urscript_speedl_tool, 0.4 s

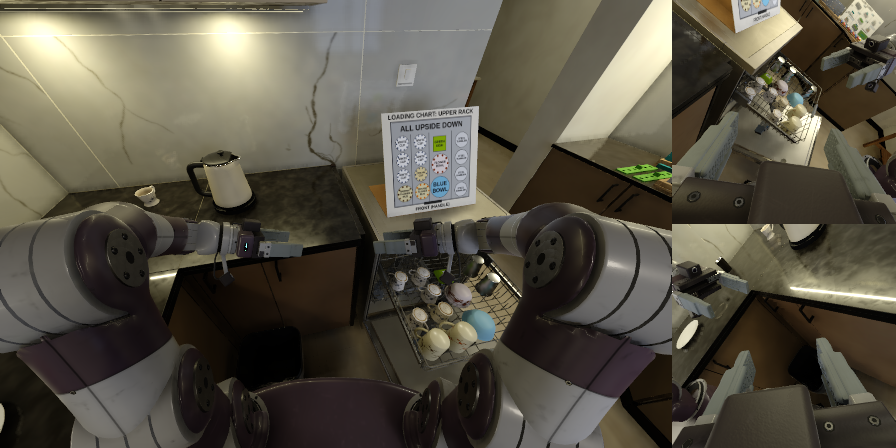R 118 408 372, -86 42 30, 47 40 78, 68. L -113 408 370, 86 42 30, 47 -40 -79, 94. Base. Head 0 43. Camera 1470, 0 68 73, 100 0 0

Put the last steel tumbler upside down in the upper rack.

speedl(in_tool([0.000, 0.001, 0.000, 0.00, 0.00, 0.00]), a=5) # right
rq_move(72) # right
speedl(in_tool([0.000, -0.001, 0.000, 0.00, 0.00, 0.00]), a=5) # left
rq_move(0) # left
set_base([-0.002, 0.022, 0.314])
set_head([0.00, 0.00])
